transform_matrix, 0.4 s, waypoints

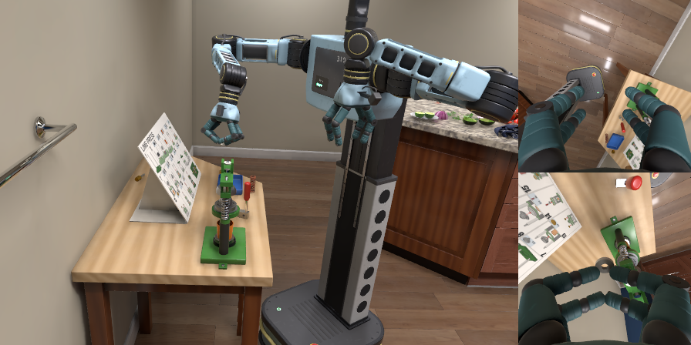R 462 -90 1040, 28 20 -94, -59 81 0, 10, tips 19 -13 109, 19 13 109, -19 7 108, -19 -7 108. L 303 278 1166, -1 0 -100, 98 -18 -1, 54, tips 18 35 131, 19 -35 131, -19 -36 131, -19 35 131. Base. Camera 1007 953 1455, -51 -77 -39, -84 53 6
right matrix: -0.758 -0.589 0.278 0.462 -0.555 0.808 0.197 -0.090 -0.341 -0.005 -0.940 1.040; gripper: 0.010; thumb: 0.019 -0.013 0.109; index: 0.019 0.013 0.109; middle: -0.019 0.007 0.108; ring: -0.019 -0.007 0.108
left matrix: 0.182 0.983 -0.008 0.303 0.983 -0.182 0.004 0.278 0.003 -0.009 -1.000 1.166; gripper: 0.054; thumb: 0.018 0.035 0.131; index: 0.019 -0.035 0.131; middle: -0.019 -0.036 0.131; ring: -0.019 0.035 0.131
base: 0.000 0.000 0.000

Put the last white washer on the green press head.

right matrix: -0.553 -0.808 0.205 0.530 -0.758 0.590 0.279 0.076 -0.347 -0.001 -0.938 1.089; gripper: 0.007; thumb: 0.019 -0.012 0.108; index: 0.019 0.012 0.108; ring: -0.019 -0.006 0.108
left matrix: 0.182 0.983 -0.009 0.303 0.983 -0.182 0.003 0.279 0.001 -0.009 -1.000 1.165; middle: -0.019 -0.035 0.131
